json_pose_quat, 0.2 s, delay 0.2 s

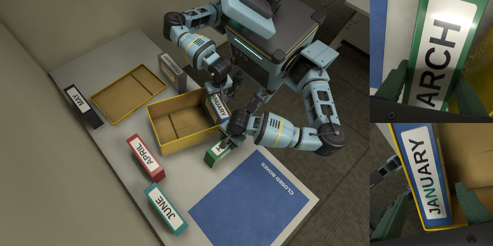R 384 56 216, -10 3 -99, 95 -30 -11, 65. L 472 237 135, 0 0 -100, 1 -100 0, 59. Base. Camera 864 380 1022, -30 -35 -89, -77 64 1
{"right": {"position": [0.384, 0.056, 0.216], "rotation": [0.045, -0.807, -0.588, 0.033], "gripper": 0.065}, "left": {"position": [0.472, 0.237, 0.135], "rotation": [0.002, 1.000, 0.003, 0.001], "gripper": 0.059}, "base": [0.000, 0.000, 0.000]}

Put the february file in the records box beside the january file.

{"right": {"position": [0.404, 0.003, 0.216], "rotation": [0.038, -0.795, -0.605, 0.029]}, "left": {"position": [0.472, 0.237, 0.174], "gripper": 0.046}}
